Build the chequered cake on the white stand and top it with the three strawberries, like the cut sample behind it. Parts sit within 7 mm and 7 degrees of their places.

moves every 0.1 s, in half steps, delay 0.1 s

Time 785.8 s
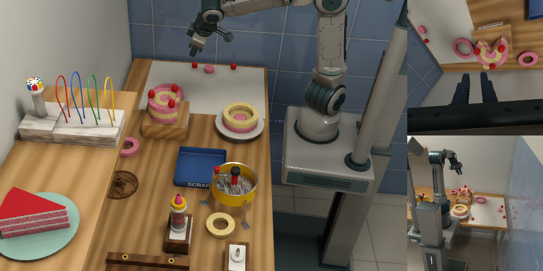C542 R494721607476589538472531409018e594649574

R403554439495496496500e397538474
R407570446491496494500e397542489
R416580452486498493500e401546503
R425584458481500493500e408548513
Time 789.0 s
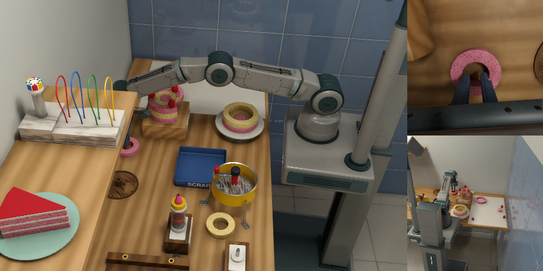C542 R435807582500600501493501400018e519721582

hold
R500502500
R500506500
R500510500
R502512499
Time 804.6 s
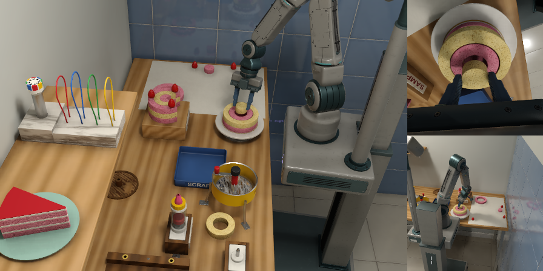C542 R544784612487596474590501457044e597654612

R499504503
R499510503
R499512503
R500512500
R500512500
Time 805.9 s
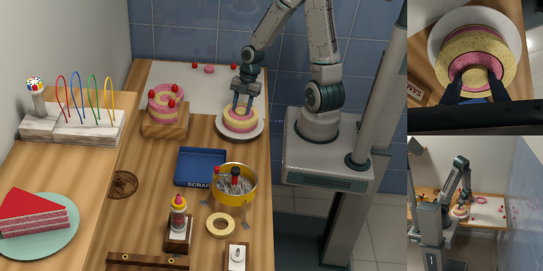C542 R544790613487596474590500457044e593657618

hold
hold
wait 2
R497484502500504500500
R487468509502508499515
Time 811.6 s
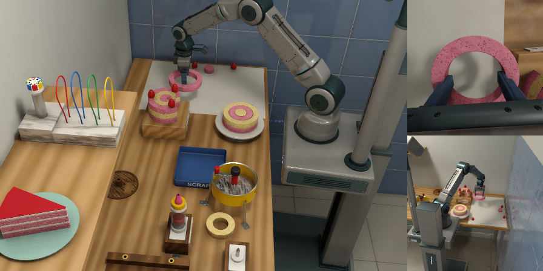C542 R492787660505600500493501400075e548683619

R607486444
R602486437
R598486431
R592484425
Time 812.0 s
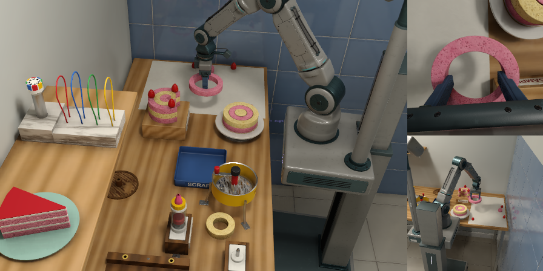C542 R513784648504600500493501400075e562668612

R588486418
R582486413
R579490410
R575494410
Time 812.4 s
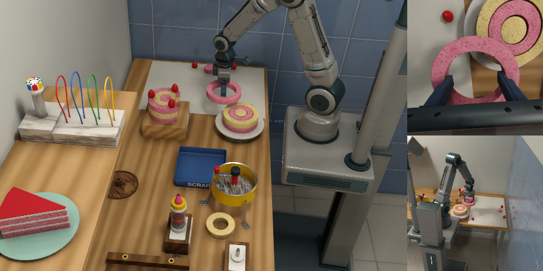C542 R530782631504600500493501400075e574658602

R571506415
R560516424
R539524450
R518526476
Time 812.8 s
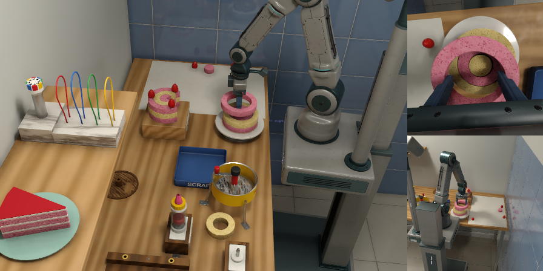C542 R543784615505600500493501400075e584652593

R504518492
hold
hold
hold
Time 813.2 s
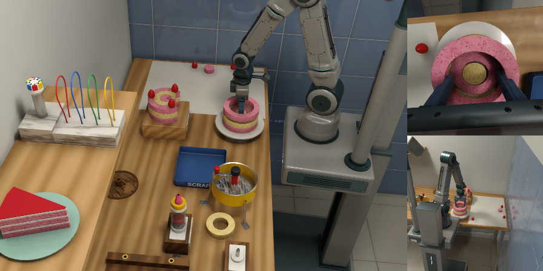C542 R545787613505600500493500400075e583653593

hold
hold
R501500502
R501504502
R499510503
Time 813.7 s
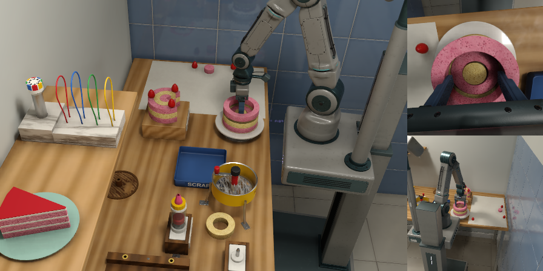C542 R545787613505600500493500400075e583653593

R498510501
R500508500
R500504500
hold
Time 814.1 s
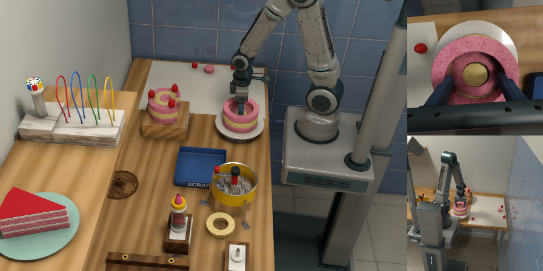C542 R545789613505600500493500400075e581653594

hold
R500500500500500500490
hold
hold
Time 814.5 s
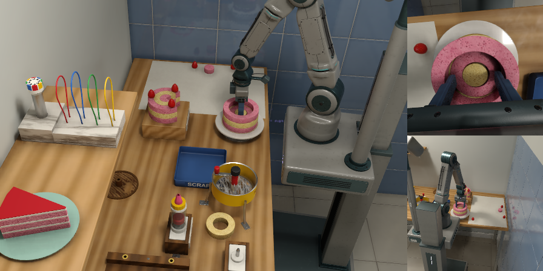C542 R545789614505600500493500400065e581654594

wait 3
R500484500
R501462497500502500500
R499432484499510503500
R499414465501518504460
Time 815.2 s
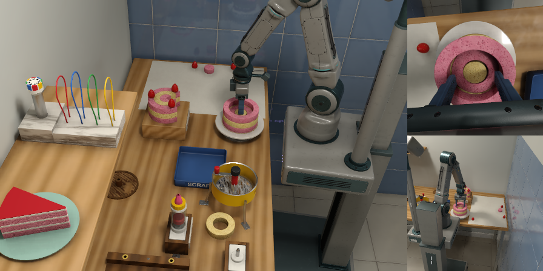C542 R545784613505600500492500400065e584652593

R494414437501526504460
R492430412501530504460
R490452394502532506484
R490466387502534506500
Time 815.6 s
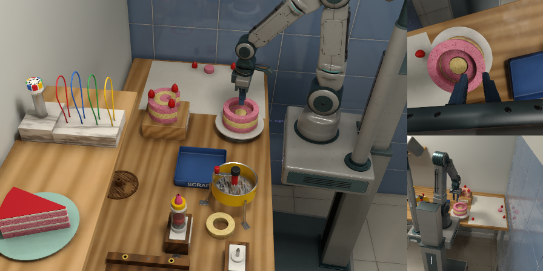C542 R543768599501600500474500403016e601648584

R490478382502538506500
R490486382503540508500
R488492383503540508500
R489496385503540508500
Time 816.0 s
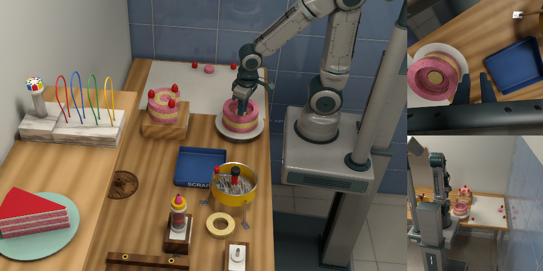C542 R541764576496600503450501413016e609647579

R489500388503540508500
R491502391504540507500
R491504391504540507500
R490504394504542507500
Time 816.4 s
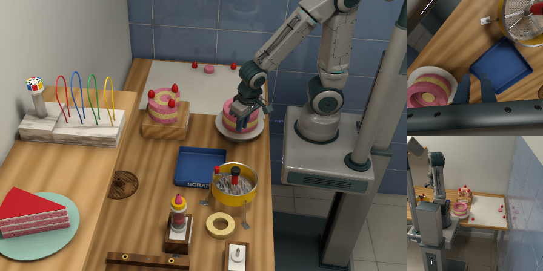C542 R539763554493599509428501430016e605648577

R489504395504542507500
R490504397505542504500
R489504395505540504500
R487504396507540503500
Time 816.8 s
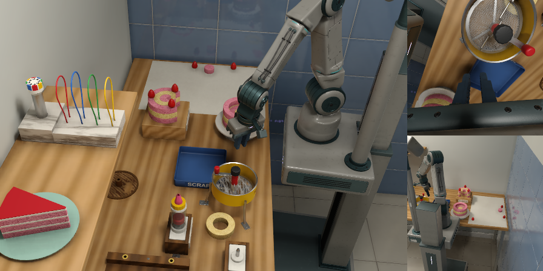C542 R537764533493599515411501454016e591650572

R487504396507540503500
R484504396507542503500
R479502394507542503500
R473504393508540502500
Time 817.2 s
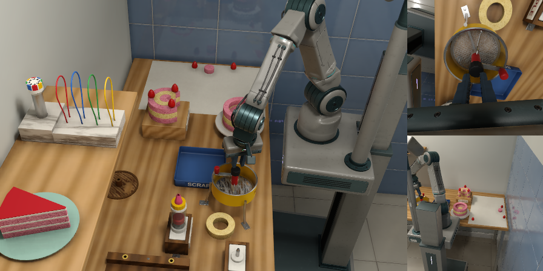C542 R534765511496598522402500480016e577656561

R458516403508540502500
R448532417507540500500
R451564444507538500500
R466594467507536500500
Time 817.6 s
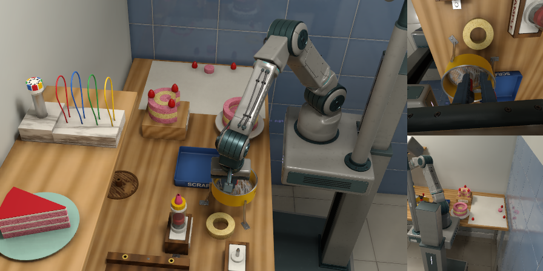C542 R525769493503596528400500508016e564669545

R482616483507532500500e469568432
R492618491504530499500e489564426
R497612495504526499500e506560425
R499598498504524499500e511556433
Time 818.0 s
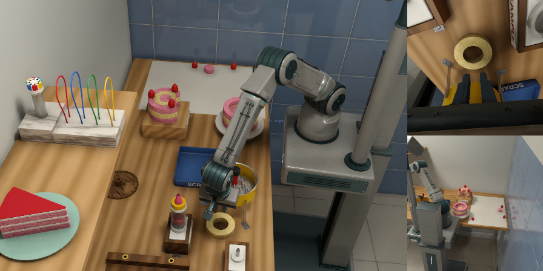C542 R521792489510594531405500530016e556683531

R498572501e512542449
R500546500500506500500e511526466
R500522500e508512483
hold
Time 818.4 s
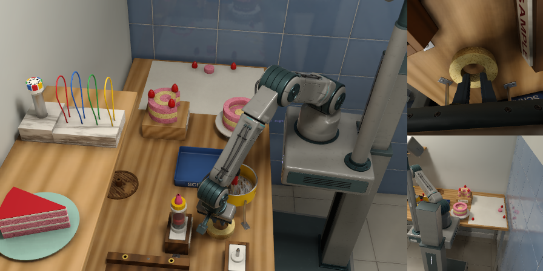C542 R521805489513594532408500539016e558692520

hold
hold
hold
R502504503
R503508505e506502494
